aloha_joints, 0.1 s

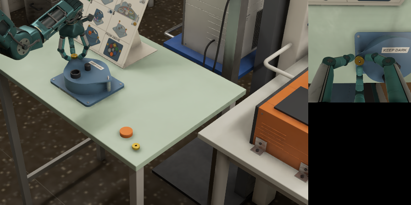R joints -26 24 75 30 -73 129, 490 256 956, 0 -1 -100, -26 -97 1, 31, tips 0 -24 152, 21 12 152, -20 12 152. Torso joints 843. Base. Camera -87 -1269 1979, 41 68 -61, 86 -51 1
[-0.451, 0.421, 1.311, 0.524, -1.278, 2.248, 0.21, 0.000, -0.024, 0.152, 0.021, 0.012, 0.152, -0.020, 0.012, 0.152, 0.843, 0.000, 0.000, 0.000]

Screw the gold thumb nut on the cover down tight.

[-0.414, 0.537, 1.110, 0.689, -1.522, 1.753, 0.23, 0.000, -0.026, 0.153, 0.023, 0.013, 0.152, -0.022, 0.012, 0.152, 0.843, 0.000, 0.000, 0.000]
